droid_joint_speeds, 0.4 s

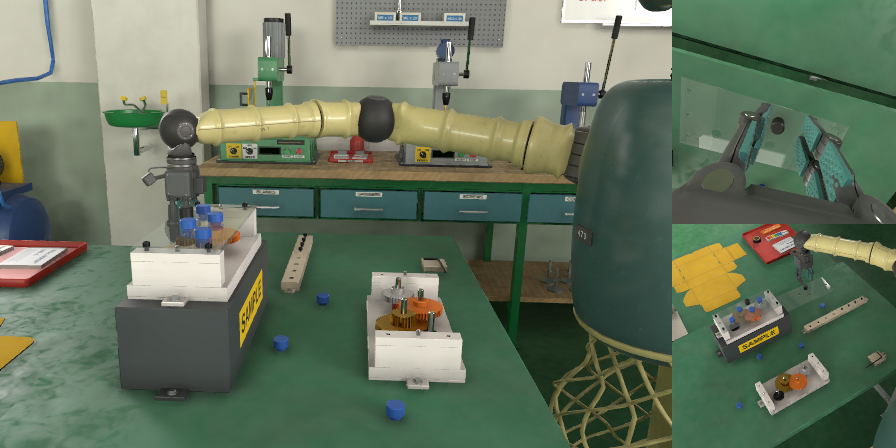R joints 99 29 78 56 101 88 -145, 983 -269 919, 0 0 -100, -16 -99 0, 42. Torso joints 552. Base. Camera 761 1029 1271, -9 -97 -25, -100 8 2

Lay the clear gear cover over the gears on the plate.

[-0.01, 0.00, 0.00, 0.00, 0.00, -0.01, 0.00, 0.62, -0.001, 0.000, 0.000, 0.000]
